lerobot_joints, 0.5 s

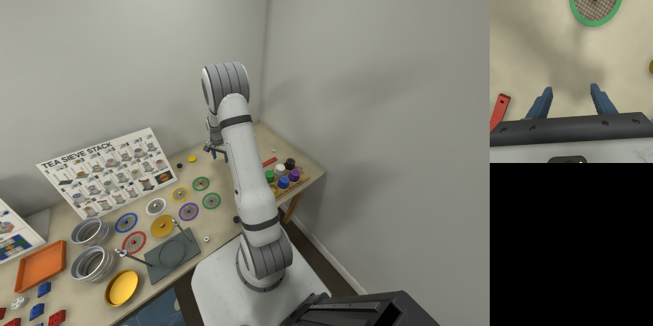R joints 12 37 104 0 38 42, 580 -113 80, 0 0 -100, 82 58 0, 62. Torso joints 485. Base. Head -33 48. Camera -10 108 735, 56 -36 -75, -54 -84 0
{"j1.pos": 12.3, "j2.pos": 37.5, "j3.pos": 104.3, "j4.pos": 0.0, "j5.pos": 38.5, "j6.pos": 42.5, "grip.pos": 57, "t1.pos": 485.5, "forward.pos": 0.0, "left.pos": 0.0, "turn_left.pos": 0.0, "pan.pos": -32.7, "tilt.pos": 48.3}

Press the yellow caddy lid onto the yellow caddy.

{"j1.pos": 3.1, "j2.pos": 48.0, "j3.pos": 83.0, "j4.pos": 0.3, "j5.pos": 49.1, "j6.pos": 47.8, "grip.pos": 57, "t1.pos": 485.5, "forward.pos": 0.0, "left.pos": 0.0, "turn_left.pos": 0.0, "pan.pos": -32.7, "tilt.pos": 48.3}
